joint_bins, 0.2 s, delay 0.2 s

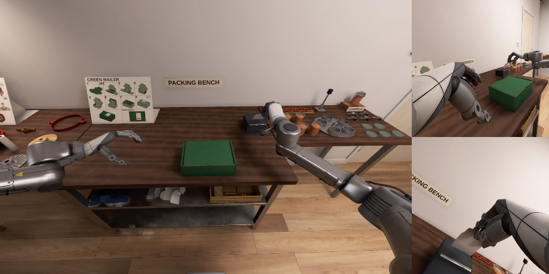R joints 34 51 -41 88 -34 -33 95, 810 -328 962, 79 -1 -62, 62 0 79, 0, tips 17 42 134, 25 54 135, 7 56 135, -11 51 131. L joints 46 94 -77 125 53 14 54, 547 275 960, 10 -68 -73, -83 35 -44, 79, tips 11 -3 134, 25 -99 135, 7 -99 136, -12 -99 132. Torso joints 679. Base. Camera 140 -3 1386, 75 -2 -66, -3 -100 0

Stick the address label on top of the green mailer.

128 128 128 128 128 128 128 0 128 125 130 128 128 129 128 128 128 128 128 128 128 129 127 126 125 131 131 195 128 128 128 128 128 128 128 128 128 128 128 128 128 128 128 128
